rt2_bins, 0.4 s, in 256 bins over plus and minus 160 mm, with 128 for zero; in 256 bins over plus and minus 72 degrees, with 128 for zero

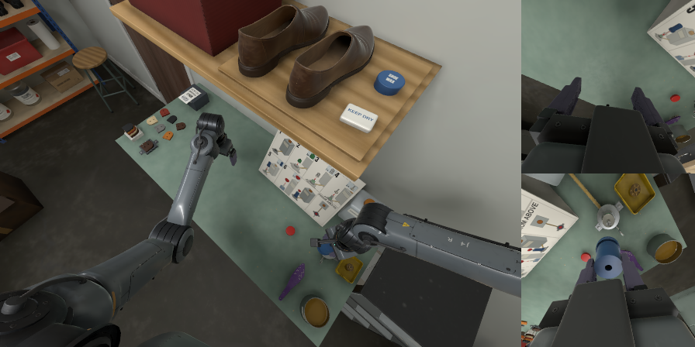R 385 -172 188, 0 1 -100, -80 -61 0, 47. L 553 325 208, 0 0 -100, 0 -100 0, 94. Base. Camera 217 23 934, 40 16 -90, 37 -93 0

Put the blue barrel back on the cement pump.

0 144 93 140 128 128 153 159 128 128 128 128 128 128 0 128 128 128
